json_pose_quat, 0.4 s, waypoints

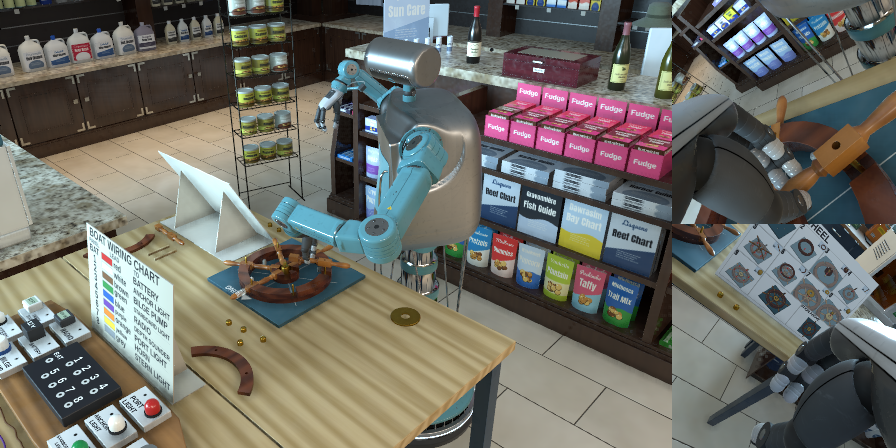R 260 -451 264, 0 0 -100, 87 50 0, 31, tips 15 24 125, 21 69 125, 4 70 125. L 374 206 90, 0 0 -100, 34 94 0, 11, tips 15 -32 124, 21 -58 125, 4 -57 125. Base. Camera 397 1712 991, -6 -88 -47, -100 8 -3
{"right": {"position": [0.260, -0.451, 0.264], "rotation": [0.001, 0.501, 0.866, -0.002], "gripper": 0.031, "thumb": [0.015, 0.024, 0.125], "index": [0.021, 0.069, 0.125], "middle": [0.004, 0.070, 0.125]}, "left": {"position": [0.374, 0.206, 0.090], "rotation": [0.001, 0.174, 0.985, -0.001], "gripper": 0.011, "thumb": [0.015, -0.032, 0.124], "index": [0.021, -0.058, 0.125], "middle": [0.004, -0.057, 0.125]}, "base": [0.000, 0.000, 0.000]}

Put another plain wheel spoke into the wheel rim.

{"left": {"position": [0.374, 0.205, 0.088], "rotation": [-0.014, 0.179, 0.984, -0.005], "gripper": 0.000, "thumb": [0.015, -0.042, 0.121], "index": [0.021, -0.054, 0.124], "middle": [0.005, -0.052, 0.123]}}
